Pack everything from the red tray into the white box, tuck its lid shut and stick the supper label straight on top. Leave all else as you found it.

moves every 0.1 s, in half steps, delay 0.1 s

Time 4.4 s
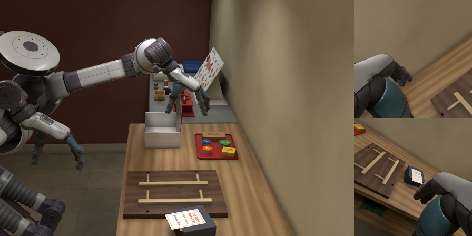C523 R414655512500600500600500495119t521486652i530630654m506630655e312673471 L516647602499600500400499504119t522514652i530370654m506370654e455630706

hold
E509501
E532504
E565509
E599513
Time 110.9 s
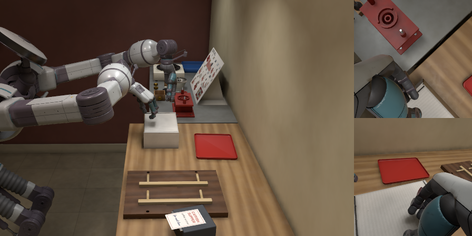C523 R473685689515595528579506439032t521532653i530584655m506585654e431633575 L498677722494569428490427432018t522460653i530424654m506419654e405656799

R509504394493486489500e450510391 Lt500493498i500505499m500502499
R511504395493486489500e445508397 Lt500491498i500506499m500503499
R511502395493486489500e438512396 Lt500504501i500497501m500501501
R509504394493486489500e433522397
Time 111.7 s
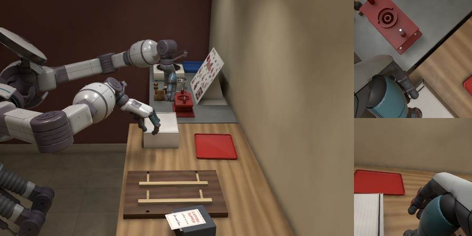C523 R477686643526594522590485458032t521532653i530584655m506585654e404640531 L498677722494569428490427432019t522461653i530422655m506421655e405656799

R509504394494484487500e398530414
R508504393494484487500e392532420
R508506393495484485500e390542427
R509506394495484485500e389540436
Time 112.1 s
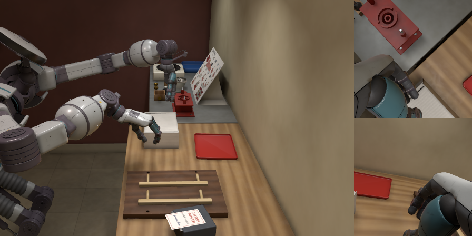C523 R479687617533592521592473472032t521532653i530584655m506585654e376650509 L498677722494569428490427432020t522462653i530422655m506421655e405656799

R510506392495484485500e390536446
R511504392497484486500e392532455
R508506393495484488500
R509506394495484488500
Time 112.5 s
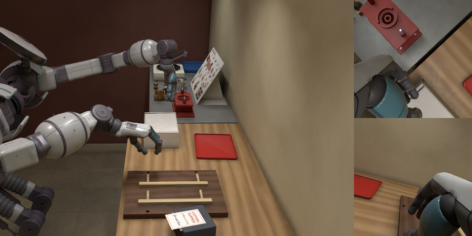C523 R481688597539589522592464483032t521532653i530584655m506585654e358655501 L498677722494569428490427432020t522462653i530422655m506421655e405656800

R509506394494486487500
R509506394494488487500
R509506394494488490500
R509504394494488490500
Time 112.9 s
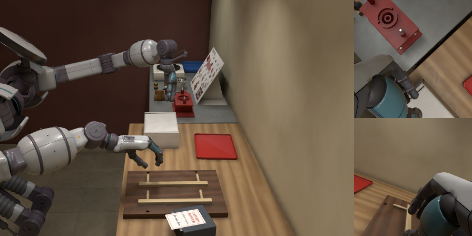C523 R483690574545587522589455495032t521532653i530584655m506585654e339660497 L498677722494569428490427432020t522462653i530422655m506421655e405656800

R509504394494490490500
R511506392493490489500e459512499
R510506392492490490500e468512499
R511504395492490490500e474510501
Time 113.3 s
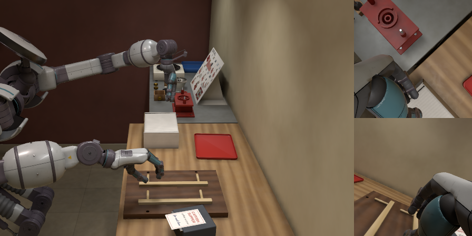C523 R485691548550584522585448507032t521532653i530584655m506585654e327664495 L498677722494569428490427432020t522462653i530422655m506421655e405656800

R511504399493492491500e482506499
R509506403493492491500
R507506402491492492500
R508504400492492490500
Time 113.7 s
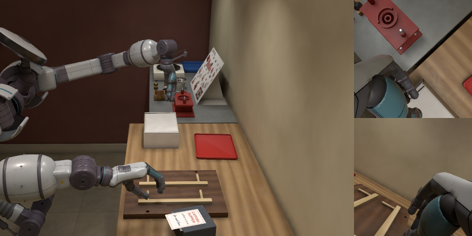C523 R487691528553582521582444514032t521532653i530584655m506585654e324664495 L498677722494569428490427432020t522462653i530422655m506421655e405656800

R509506403493492491500
R510506408492494493500
R510504420492496493500
R507504434494496494500
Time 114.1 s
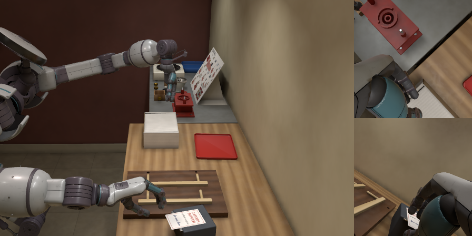C523 R489692507557580520577440522032t521532653i530584655m506585654e326665495 L498677722494569428490427432020t522462653i530422655m506421655e405656800

R504500458
hold
R501500498
hold
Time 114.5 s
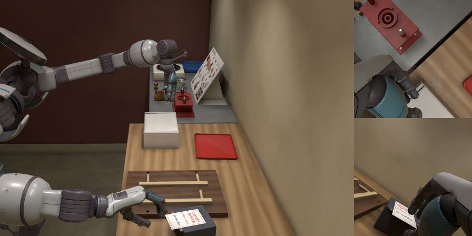C523 R490692497558579519575438525032t521532653i530584655m506585654e328665495 L498677722494569428490427432020t522462653i530422655m506421655e405656799

hold
R505510503
R515524506
R528532512
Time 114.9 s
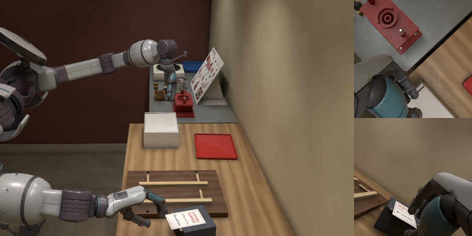C523 R490693498558579519575439525032t521532653i530584655m506585654e328665495 L498677722494569428490427432020t522462653i530422655m506421655e405656799

R540534515
R545524515
R545510515
R537502513
